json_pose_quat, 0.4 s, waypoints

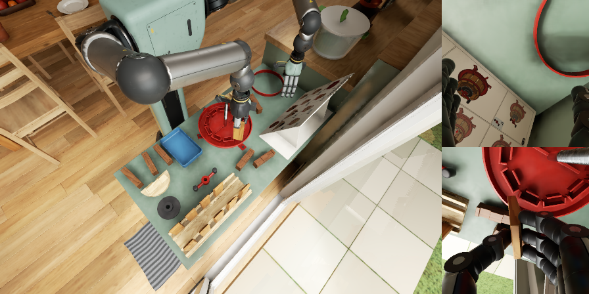R 453 23 217, 6 2 -100, -49 87 -1, 7, tips 0 -12 145, 23 13 146, 0 13 146, -23 13 146. L 425 422 135, 0 1 -100, -67 74 0, 126, tips 0 76 145, 23 -74 147, 0 -74 147, -23 -74 147. Base. Camera 722 -365 912, -31 33 -89, 70 71 2
{"right": {"position": [0.453, 0.023, 0.217], "rotation": [0.031, -0.255, 0.967, 0.003], "gripper": 0.007, "thumb": [0.000, -0.012, 0.145], "index": [0.023, 0.013, 0.146], "middle": [0.000, 0.013, 0.146], "ring": [-0.023, 0.013, 0.146]}, "left": {"position": [0.425, 0.422, 0.135], "rotation": [0.003, -0.358, 0.934, 0.002], "gripper": 0.126, "thumb": [0.000, 0.076, 0.145], "index": [0.023, -0.074, 0.147], "middle": [0.000, -0.074, 0.147], "ring": [-0.023, -0.074, 0.147]}, "base": [0.000, 0.000, 0.000]}

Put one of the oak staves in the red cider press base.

{"right": {"position": [0.390, 0.108, 0.227], "rotation": [0.057, 0.039, 0.997, 0.022], "gripper": 0.000, "thumb": [0.000, -0.004, 0.142], "index": [0.023, 0.009, 0.145], "middle": [0.000, 0.009, 0.145], "ring": [-0.023, 0.009, 0.145]}}
